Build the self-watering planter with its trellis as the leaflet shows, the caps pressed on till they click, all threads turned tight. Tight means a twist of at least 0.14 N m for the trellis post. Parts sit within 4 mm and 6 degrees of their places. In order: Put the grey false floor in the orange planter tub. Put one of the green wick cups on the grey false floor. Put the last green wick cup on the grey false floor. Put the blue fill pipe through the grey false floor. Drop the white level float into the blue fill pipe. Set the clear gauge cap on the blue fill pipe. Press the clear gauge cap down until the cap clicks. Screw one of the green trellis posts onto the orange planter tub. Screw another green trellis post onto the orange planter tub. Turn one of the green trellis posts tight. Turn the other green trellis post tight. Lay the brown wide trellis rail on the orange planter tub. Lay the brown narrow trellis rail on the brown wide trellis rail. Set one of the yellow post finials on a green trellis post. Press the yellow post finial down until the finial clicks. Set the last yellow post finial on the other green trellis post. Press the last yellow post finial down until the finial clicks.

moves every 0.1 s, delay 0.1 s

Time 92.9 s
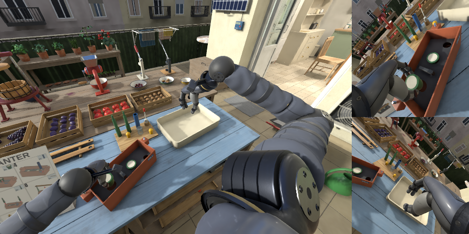C540 R517583366500600500437500578030t515524625i523569625m506569625r490540566l478539559e602566322 L429639319500600500534500406042t515484624i524427625m507426625r490457556l478458551e392591228 E454540

L500503500
hold
hold
hold
L500504499499500499500
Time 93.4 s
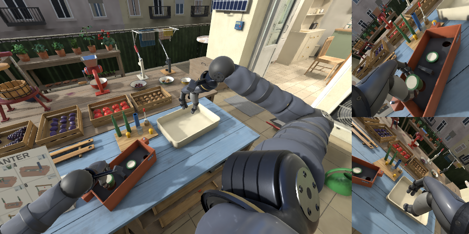C540 R517583366500600500437500578030t515524625i523569625m506569625r490540566l478539559e602566322 L429640319500600500534500406042t515484624i524427625m507426625r490457556l478458551e392591228 E454540

L500510498
L500514499
L500516499
L500516500e502504499
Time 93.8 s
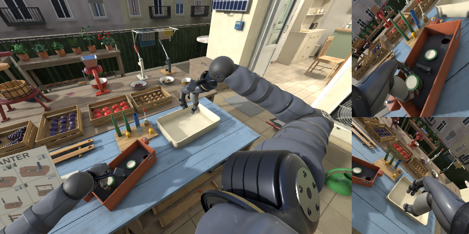C540 R517583366500600500437500578030t515524625i523569625m506569625r490540566l478539559e602566322 L429645318501600499534499406042t515484624i524427625m507426625r490457556l478458551e393593227 E454540

L500515500
L500512500
L500510499
L500505499
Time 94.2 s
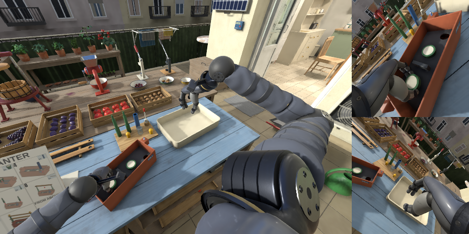C540 R517583366500600500438500578030t515524625i523569625m506569625r490540566l478539559e602566322 L429651318501600499534499406042t515484624i524427625m507426625r490457556l478458551e394595226 E454540

hold
L500500500
hold
R499500501t500496500i500504500m500504500 Lt501484497i499508498m499507498
R491504506t500493500i500507500m500507500 Lt500494500i500503500m500503500
R482508511 Lt500501500i500499500m500499500
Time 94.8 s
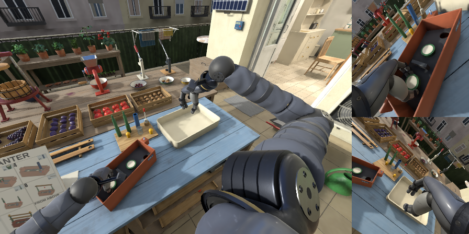C540 R517583366500600500437500578032t515523625i523570625m506570625r490540566l478539559e602566322 L429652318501600499534499406042t515484624i524427625m506426625r490457556l478458551e394596226 E454540

R471513518 Lt500502500i500498500m500498500
R463516523500499500500 L499499500t500503500i500497500m500497500
R460518525 L499490500t500504500i500496500m500496500
R460518526 L500479500t500505500i500492500m500493500r500502504l500502504
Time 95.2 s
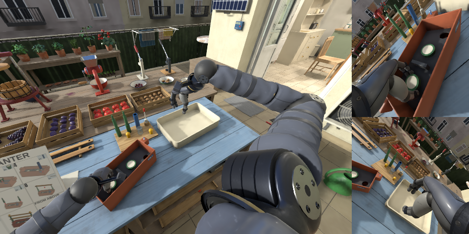C540 R505588374500600500437500578044t515518625i523576625m506576625r490540566l478539559e596556331 L429652318501600499534499406047t515487625i524424625m506424625r490457556l478458551e394596226 E454540

R460518526 L500465500t500502500r500501503l500501503
R460517526 L499455498i499496500r500502506l501502506e489478504
R459518526 L495454492500498500500r500501504
R459518526 L490458484500496500500r500500504l500500503
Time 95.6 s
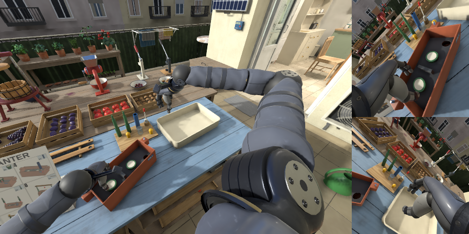C540 R488596386501600499437501577044t515517625i523576625m506576625r490540566l478539559e580544343 L429638318501600499534499406058t515490625i524417625m506417625r490458560l478460555e391590227 E454540

R459518526 L483467472500495500500r500500502l500500502
R459517526e452492515 L477474462499495500500r500500502l500500502
R459517525 L475479457499494500500r500500502
R459517526 L474481457500494500500r500500502e485485458
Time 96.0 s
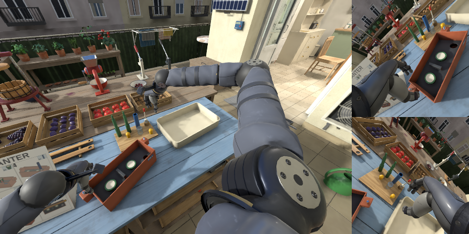C540 R470605398500600499437501577044t515517625i523576625m506576625r490540566l478539559e560540352 L421622307501600499541499409058t515490625i523417625m506417625r490459564l478461559e384583218 E454540

R459518526 L474483457500494499500r500501501e487484454
R459518527 L474482457500494499500
R460519526 L475482457499494500500
R463521524501499500500 L475482457499494500500
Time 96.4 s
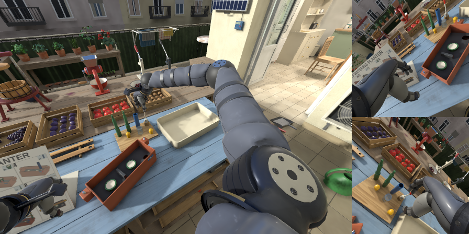C540 R452613410500600499437501577044t515517625i523576625m506576625r490540566l478539559e537543355 L409614288501600500549499413058t515490625i523417625m506417625r490460566l478461559e378576198 E454540

R472521519 L474482458500494500500
R482520513 L474482458500494500500
R491516507 L475482457499494501500
R497512502 L476482457499494501500
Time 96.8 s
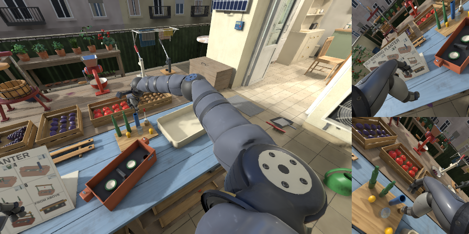C540 R440622418501600500436501577044t515517625i523576625m506576625r490540566l478539559e518554354 L398606269501600500557499418058t515490625i523417625m506417625r490460566l478461559e379569175 E454540

R500508501 L476482457500494500500
R500505501 L475482457500494500500
L474482457500494500500
L474482458500494500500
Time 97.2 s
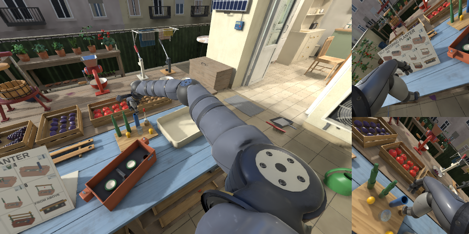C540 R439626419501600500436500577044t515517625i523576625m506576625r490540566l478539559e515557353 L386598250500600500565500424058t515490625i523417625m506417625r490460566l478461559e386558152 E454540

L474482458499494500500
R501500500 L475482458499494500500
L476482459500494500500e533485471
L477484462500494500500
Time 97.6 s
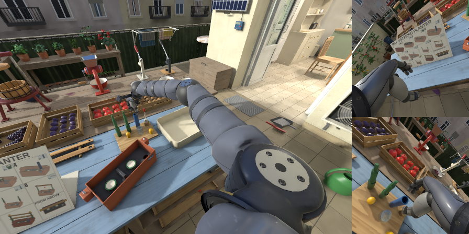C540 R439626419501600500436500577044t515517625i523576625m506576625r490540566l478539559e515557353 L374590232500600500571500430058t515490625i523417625m506417625r490460566l478461559e400548134 E454540

L482488471500496500500
L488492479500497500500
L491493485
L493495489499498500500
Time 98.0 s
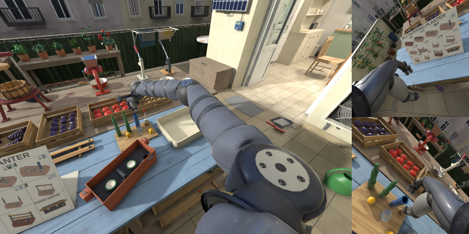C540 R439626419501600500436500577044t515517625i523576625m506576625r490540566l478539559e516557353 L366584218501600500576500435058t515490625i523417625m506417625r490460566l478461559e411545126 E454540

L496497494
L499499498500500500500
L500500500
hold
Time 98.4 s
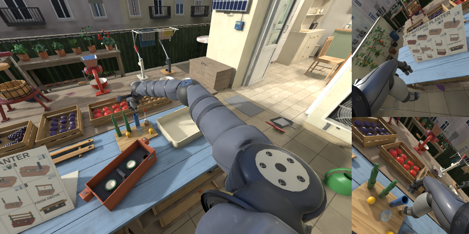C540 R439627419501600500436500577044t515517625i523576625m506576625r490540566l478539559e516557353 L364583215500600500577500436058t515490625i523417625m506417625r490460566l478461559e412544125 E454540

R500501500
R500509500500500501500
R500518500t500507500i500496500m500496500e496508498
R501520500t500508500i500495500m500495500
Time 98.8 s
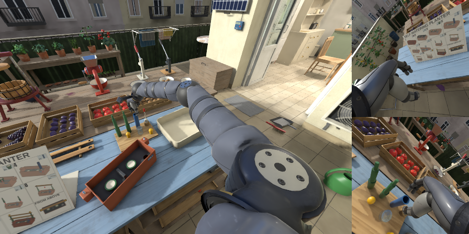C540 R439629419500600500436500577043t515518625i523576625m506576625r490540566l478539559e515558353 L364583215500600500577500436058t515490625i523417625m506417625r490460566l478461559e412544125 E454540

R500518500i500495500m500495500
R500510500t500506500i500495500m500495500
Rt500505500i500495500m500495500
Rt500505500i500495500m500495500
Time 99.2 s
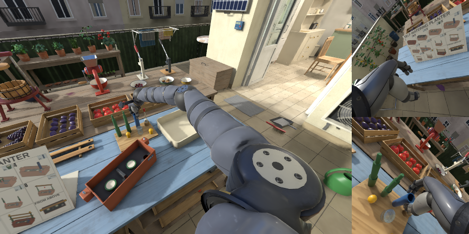C540 R439635419500600500436500577027t515527625i523569625m506569625r490540566l478539559e513562352 L364583215500600500577500436058t515490625i523417625m506417625r490460566l478461559e413544125 E454540

R500500500t500505500i500495500m500495500
Rt500502499i500499500m500499500
Rt501514496i499494498m500495498r500500499l501500499
Rt503527490i499488496m500490495r500500497l501500497
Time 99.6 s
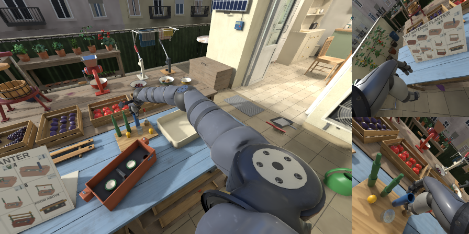C540 R439635419500600500436500577024t515528625i524567626m506566626r490540566l478539559e513562352 L364583215500600500577500436058t515490625i523417625m506417625r490460566l478461559e412544125 E454540

Rt504534485i498483494m499485493
Rr500500497l501500497 L500500500
Rt504532486i497483494m499484493r500500497
R500498500l500500498
